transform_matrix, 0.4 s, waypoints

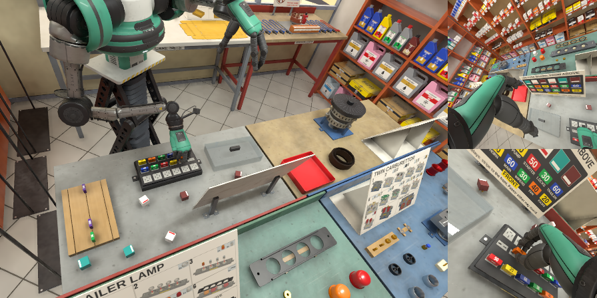R 375 -138 66, 0 -5 -100, 87 -50 2, 4, tips 15 35 124, 23 55 125, 6 54 125, -10 43 56, -22 42 51. L 490 -85 554, 0 0 -100, -100 0 0, 96, tips 15 12 123, 21 -106 124, 4 -106 125, -13 -107 122, -28 -104 102. Base. Camera 710 -685 871, -20 64 -74, 86 48 19
right matrix: 0.501 0.865 0.001 0.375 0.865 -0.500 -0.046 -0.138 -0.039 0.024 -0.999 0.066; gripper: 0.004; thumb: 0.015 0.035 0.124; index: 0.023 0.055 0.125; middle: 0.006 0.054 0.125; ring: -0.010 0.043 0.056; little: -0.022 0.042 0.051
left matrix: 0.000 -1.000 -0.001 0.490 -1.000 0.000 -0.001 -0.085 0.001 0.001 -1.000 0.554; gripper: 0.096; thumb: 0.015 0.012 0.123; index: 0.021 -0.106 0.124; middle: 0.004 -0.106 0.125; ring: -0.013 -0.107 0.122; little: -0.028 -0.104 0.102
base: 0.000 0.000 0.000

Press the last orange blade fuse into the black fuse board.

right matrix: 0.502 0.865 0.001 0.374 0.864 -0.501 -0.046 -0.138 -0.039 0.024 -0.999 0.060; gripper: 0.000; thumb: 0.015 0.050 0.119; index: 0.022 0.048 0.122; middle: 0.005 0.045 0.121; ring: -0.011 0.042 0.056
left matrix: 0.001 -1.000 -0.001 0.491 -1.000 -0.001 0.000 -0.085 0.000 0.001 -1.000 0.555
base: 0.000 0.000 0.001
